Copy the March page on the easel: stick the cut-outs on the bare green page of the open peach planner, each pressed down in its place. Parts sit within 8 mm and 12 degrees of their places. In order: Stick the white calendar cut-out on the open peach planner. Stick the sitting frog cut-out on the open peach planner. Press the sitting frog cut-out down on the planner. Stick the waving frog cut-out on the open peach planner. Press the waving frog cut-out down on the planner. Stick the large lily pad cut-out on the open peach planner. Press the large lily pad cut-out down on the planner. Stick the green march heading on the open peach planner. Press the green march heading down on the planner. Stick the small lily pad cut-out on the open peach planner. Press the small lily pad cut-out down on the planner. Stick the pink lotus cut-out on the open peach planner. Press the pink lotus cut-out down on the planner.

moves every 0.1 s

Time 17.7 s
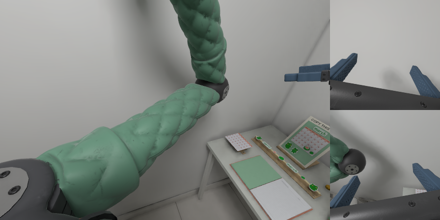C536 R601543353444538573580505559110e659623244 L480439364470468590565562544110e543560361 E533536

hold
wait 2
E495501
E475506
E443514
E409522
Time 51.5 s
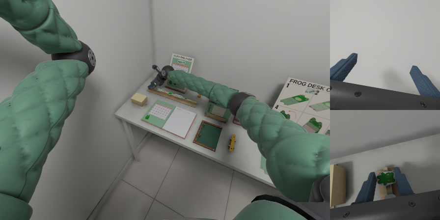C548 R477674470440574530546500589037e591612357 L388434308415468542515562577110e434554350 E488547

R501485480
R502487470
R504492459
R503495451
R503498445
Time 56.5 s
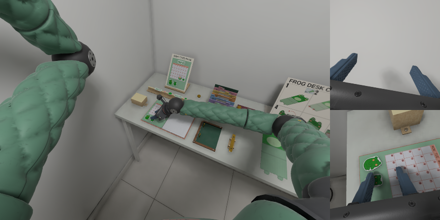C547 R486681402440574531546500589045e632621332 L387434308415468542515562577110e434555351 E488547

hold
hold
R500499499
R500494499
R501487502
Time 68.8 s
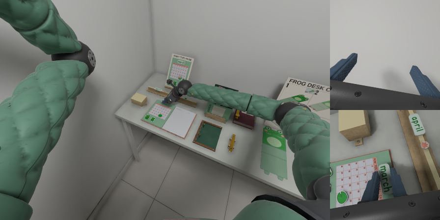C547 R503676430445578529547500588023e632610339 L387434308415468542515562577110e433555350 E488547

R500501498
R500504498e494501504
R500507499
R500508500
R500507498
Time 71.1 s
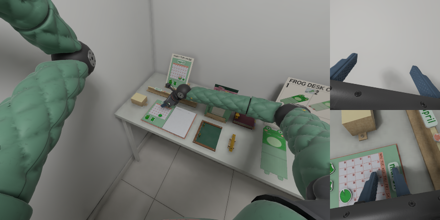C547 R501680426445578529547500588031e633611338 L387434308415468542515562577110e433555350 E488547

R499504498
hold
hold
R499499498
R500495498
R503487499
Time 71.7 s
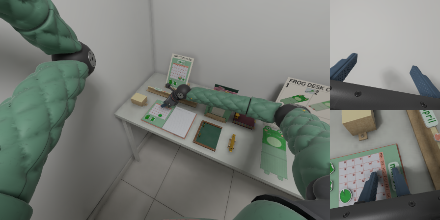C547 R501680426445578529547500588031e633612338 L387434308415468542515562577110e434555350 E488547

R507479501
R516474504500500499500
R525474507
R536477511500500499500
R543485513499500499500
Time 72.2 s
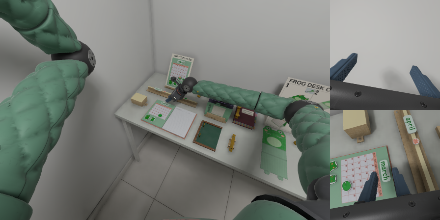C547 R511669429446579529547500588031e640605336 L387434308415468542515562577110e434555350 E488547

R549491515e518485493
R547497514
R542502513
R535507510
R525510507
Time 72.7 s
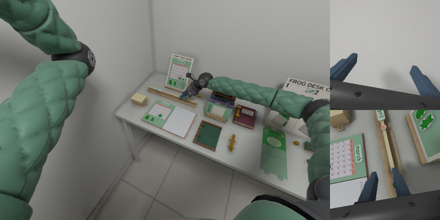C547 R535669437446579528547500588031e650599331 L387434308415468542515562577110e433555350 E488547

R515512504
R507513501
R502511500
R499507499
R499503498
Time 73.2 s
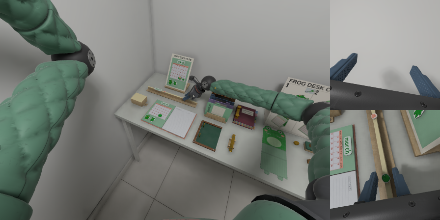C547 R539676438446579528547500588031e650601329 L387434308415468542515562577110e433555350 E488547

R499500498
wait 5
R499498499
hold
R499498499
hold
hold
R499498499500500500484
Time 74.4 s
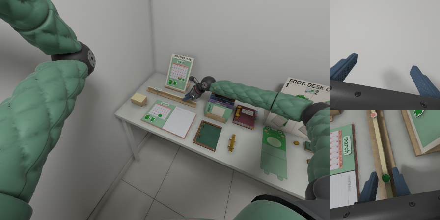C547 R539676438446579528547500588031e650601329 L387434308415468542515562577110e433555350 E488547

hold
hold
hold
R499497499
R499494499
R498489497
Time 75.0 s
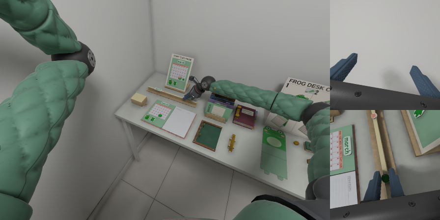C547 R539676438446579528547500588017e650601330 L387434308415468542515562577110e433555350 E488547

R495486494
R489485488
R482486481
R473489473
R466493466
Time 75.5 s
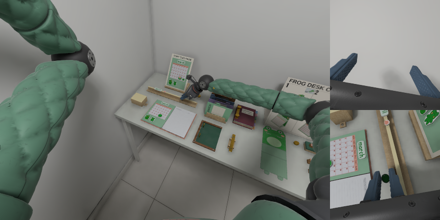C547 R532670431446579528547500588017e651600329 L387434308415468542515562577110e433555350 E488547

R461497460
R460499459e490510504
R461503460e487512505
R460507459e484517505
R464511463e483521503
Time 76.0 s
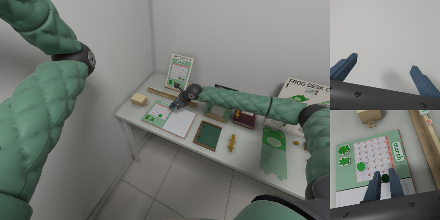C547 R512671411446579528547500588017e647605330 L387434308415468542515562577110e433555350 E488547

R468512467e483520503
R476511475e485517502
R484508483e489512502
R490504489500501500500e492508502
hold
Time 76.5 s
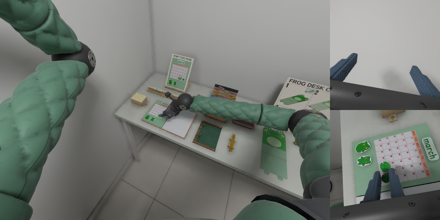C547 R500676400446579529547500588017e642612330 L387434308415468542515562577110e433555350 E488547

R499499498
hold
hold
R499501499500499500500
R499505499
R499507499500499500500
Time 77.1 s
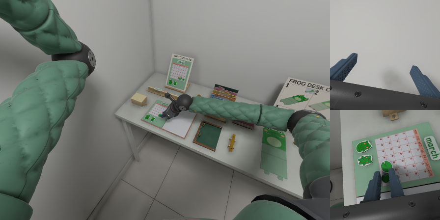C547 R500678399446579528547501588017e642612330 L387434308415468542515562577110e433555350 E488547

R500508499
R500506499
R499503499
R499500499
hold
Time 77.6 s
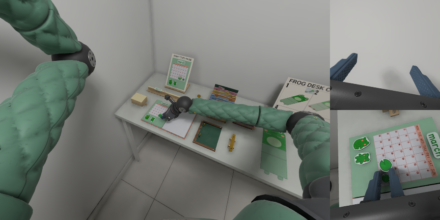C547 R500681399446579528546501589017e641614330 L387434308415468542515562577110e433555350 E488547

hold
hold
R499498499500500500511
hold
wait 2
R499497499
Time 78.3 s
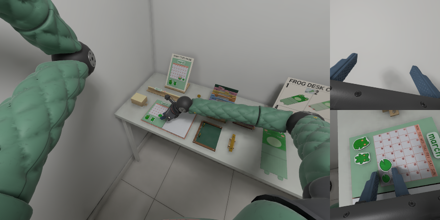C547 R500681400446579528546501589028e641614330 L387434308415468542515562577110e433555350 E488547

R499494499
R501492501
R504492506
R506496508
R506502508
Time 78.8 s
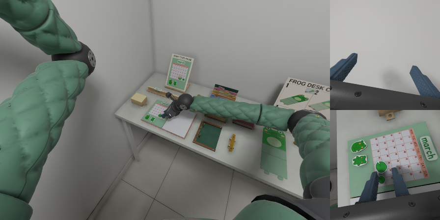C547 R502679402446579528546501589028e642612330 L387434308415468542515562577110e433555350 E488547

R504507504
R501507501
R499504499
hold
hold
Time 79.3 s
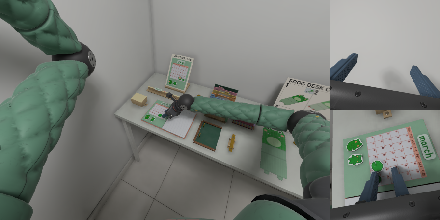C547 R503681404445579528546501589028e642613330 L387434308415468542515562577110e433555351 E488547

hold
R499503499501500499500
hold
hold
hold
R499500499
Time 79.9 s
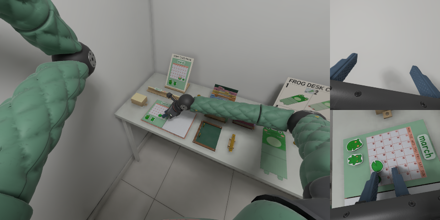C547 R503681404445579528546501589028e642613330 L387434308415468542515562577110e433556351 E488547

R499495499
R499488503
R499480508
R499476518501500501500e494489512
R499475528501500502500
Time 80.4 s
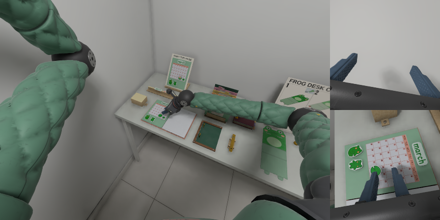C547 R503674408445579528546500589028e642610332 L387434308415468542515562577110e433555350 E488547

R499478540501500502500
R498484547501500502500
R498489552
R498493553501501501500
R499497553
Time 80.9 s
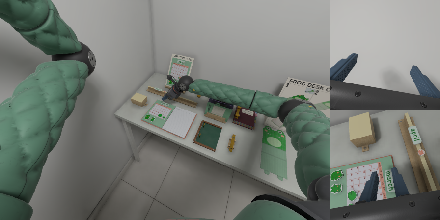C547 R502667433443577529546501589028e633607340 L387434308415468542515562577110e433555350 E488547

R499500551e467500522
R499503546
R499505538
R499510526
R499512516
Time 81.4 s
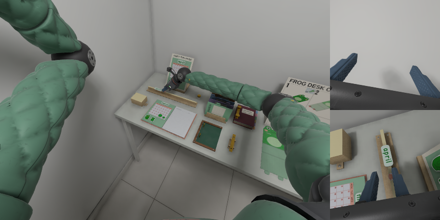C548 R502670455443577529547501588028e621607348 L387434308415468542515562577110e434554350 E488547

R500513507
R499511502
R500507499
R500504498
hold
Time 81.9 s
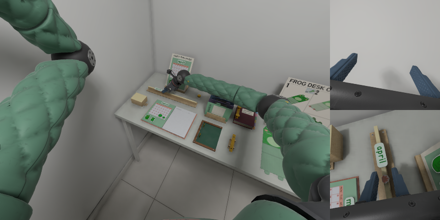C548 R502676457443576530547500588028e618609348 L388434308415468542515562577110e434554350 E488547

hold
hold
R499498499500500500485
hold
hold
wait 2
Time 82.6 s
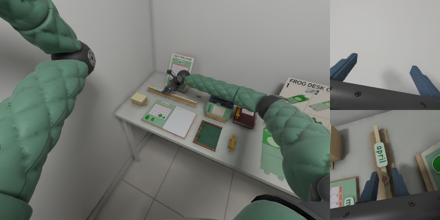C548 R502676457443576530547500588019e618609348 L387434308415468542515562577110e434554350 E488547

hold
hold
R499495499
R499492498
R499487495
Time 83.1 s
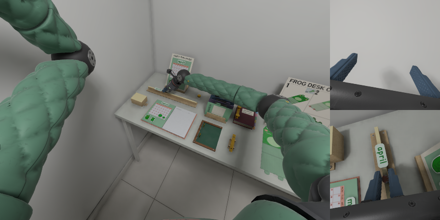C548 R502675457443576530547501588015e618609348 L387434308415468542515562577110e434554350 E488547

R499485490
R497484480
R495487469
R494491459
R493496451
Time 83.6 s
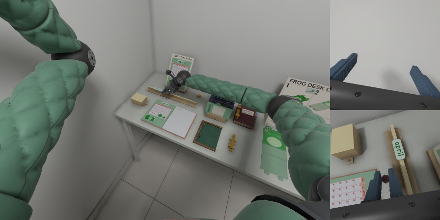C548 R501669445443576530547500588015e626607345 L387434308415468542515562577110e434554350 E488547

R492499447
R491501445
R492504447
R492507448e509508488
R493510454e507508489
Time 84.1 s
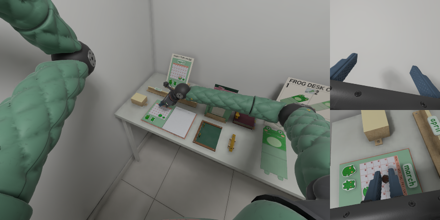C547 R497672416443576530547500588015e635610337 L387434308415468542515562577110e433555350 E488547

R494511461
R495510470
R497505481
R498502491
R499500496
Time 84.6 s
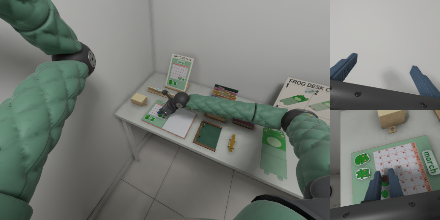C547 R495676405443576530547500588015e638614333 L387434308415468542515562577110e433555350 E488547

hold
hold
R499501499500499500500
R499504499
R499507498500499500500
R500508498
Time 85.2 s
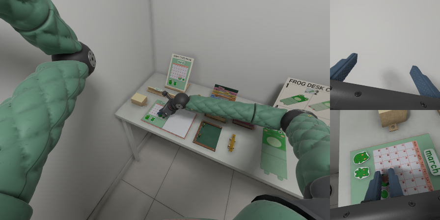C547 R495678405442576529546501589015e638614333 L387434308415468542515562577110e434555350 E488547

R500507499
R499504499
hold
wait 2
R500498498500500500511
hold
